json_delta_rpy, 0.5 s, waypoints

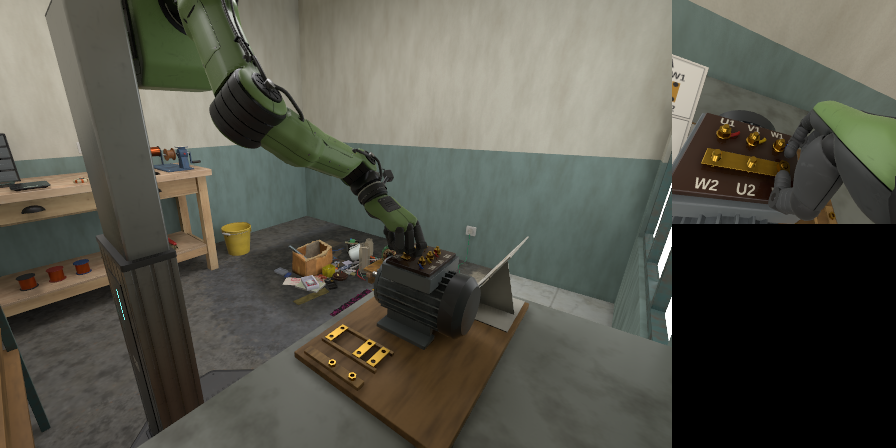R 262 -548 190, 11 -17 -98, -27 -95 13, 9, tips 17 30 106, 18 64 108, 7 44 67, -10 42 59. Base. Camera -271 -861 469, 68 66 -32, 70 -72 -1

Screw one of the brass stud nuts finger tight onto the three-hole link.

{"arm": {"position": {"x": -0.8, "y": -1.8, "z": -0.5}, "rotation": {"roll": 8.6, "pitch": 17.9, "yaw": 56.9}, "grip": 0.02, "thumb": {"thumb_x": 0.9, "thumb_y": 2.6, "thumb_z": 0.1}, "index": {"index_x": 0.5, "index_y": -7.5, "index_z": 0.1}, "middle": {"middle_x": 0.0, "middle_y": -0.1, "middle_z": 6.9}, "ring": {"ring_x": 0.0, "ring_y": -1.6, "ring_z": 7.1}}, "base": {"forward": -0.1, "left": 0.0, "turn_left": 0.0}}
